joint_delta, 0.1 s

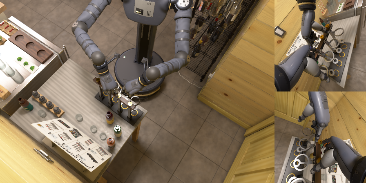R joints 75 21 -60 75 69 -72 0, 654 -40 287, 0 0 -100, 69 72 0, 73, tips 15 -12 123, 14 108 123, 6 43 74, -10 40 66, -21 39 60. L joints 64 16 -35 75 63 -88 -23, 635 67 288, 0 0 -100, -48 88 0, 71, tips 15 12 123, 16 -104 125, 6 -44 74, -10 -40 66, -21 -39 60. Torso joints 739. Base. Camera 1161 193 1463, -41 -7 -91, -26 96 4

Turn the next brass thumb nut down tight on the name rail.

R491517501539497494519499t500500500i502497501m500500499r500500500l499500499 L511495501464502507477502t500500500i499498499m500500501r500500500l500500500 B500500500
